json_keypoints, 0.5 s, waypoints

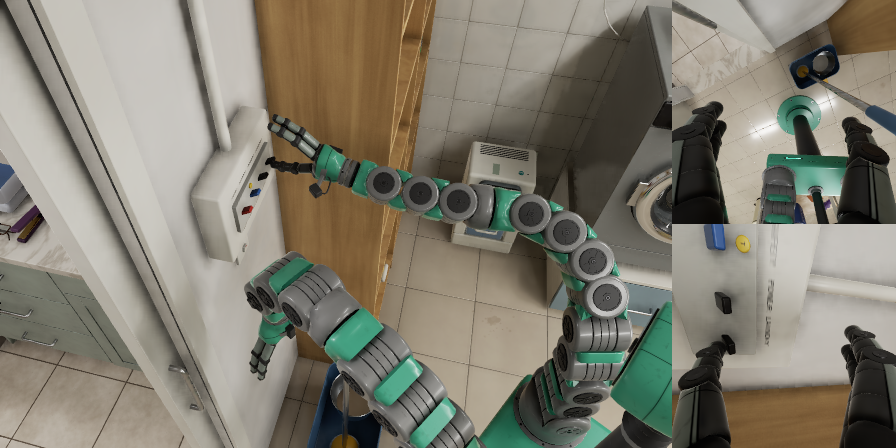R 774 -6 1470, 90 39 17, -22 9 97, 126, tips 0 -75 145, 12 74 147, -12 74 147. L 559 214 1161, 0 0 -100, 0 -100 0, 126, tips 0 75 145, 12 -74 147, -12 -74 147. Camera 99 536 2242, 44 -47 -77, -73 -68 0
{"right": {"points": [666.0, -53.5, 1449.7, 790.8, -13.0, 1399.6, 758.0, 0.2, 1541.3], "thumb": [0.0, -74.9, 145.5], "index": [11.5, 73.7, 146.7], "middle": [-11.5, 73.8, 146.7]}, "left": {"points": [559.1, 213.7, 1281.1, 559.0, 140.7, 1161.1, 559.0, 286.8, 1161.1], "thumb": [0.0, 75.2, 145.4], "index": [11.5, -74.1, 146.5], "middle": [-11.5, -74.1, 146.5]}}

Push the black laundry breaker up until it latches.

{"right": {"points": [645.7, -65.7, 1446.6, 770.5, -25.0, 1396.6, 737.5, -12.0, 1538.3], "thumb": [0.0, -74.9, 145.6], "index": [11.5, 73.6, 146.8], "middle": [-11.5, 73.6, 146.8]}}
